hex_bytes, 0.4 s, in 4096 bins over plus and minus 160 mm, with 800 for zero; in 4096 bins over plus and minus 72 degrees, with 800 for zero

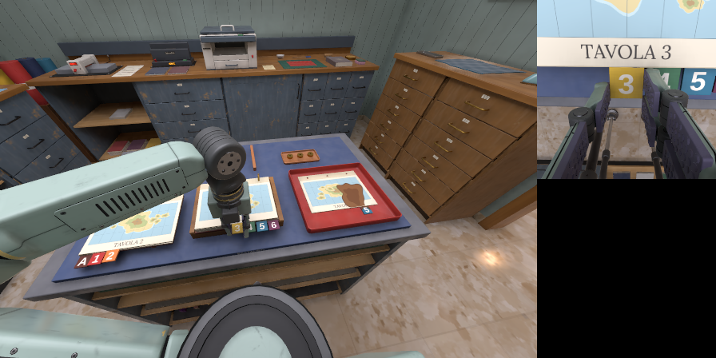R -83 426 242, 0 100 0, 99 0 17, 29. Base. Camera 1350, 0 71 71, 100 0 0

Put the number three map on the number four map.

8078028038007FB800AB9800800800
